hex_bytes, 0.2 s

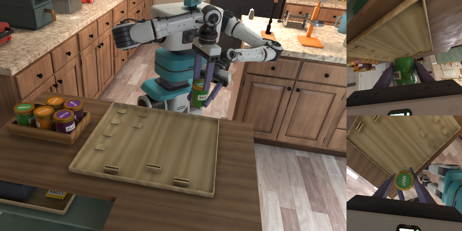R 150 522 1054, 0 100 0, -42 0 91, 70. L 146 597 1047, -50 47 -73, 83 0 -56, 67. Base. Camera 1636, 4 54 84, 100 -8 0

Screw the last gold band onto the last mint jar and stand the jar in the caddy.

8007FC7F88017FF8C786F80080080080080080080D800800800
